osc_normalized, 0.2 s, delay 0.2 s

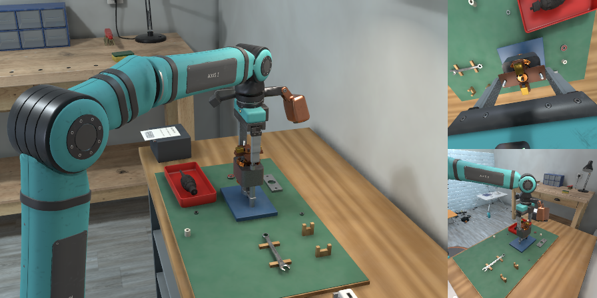R 556 436 173, 0 0 -100, -3 100 0, 91. Camera 218 -686 728, 21 88 -43, 97 -24 -1

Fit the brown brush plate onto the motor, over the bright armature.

[0.001, 0.001, -0.028, 0.000, 0.000, 0.000, -0.47]
